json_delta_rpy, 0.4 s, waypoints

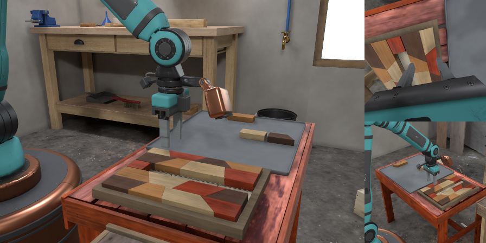R 630 78 643, -1 0 -100, 6 100 0, 55. Camera 939 -603 926, -36 88 -30, 93 38 -1

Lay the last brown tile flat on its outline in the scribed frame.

{"arm": {"position": {"x": 107.0, "y": 126.5, "z": 5.9}, "rotation": {"roll": 0.2, "pitch": -0.2, "yaw": 0.0}}}
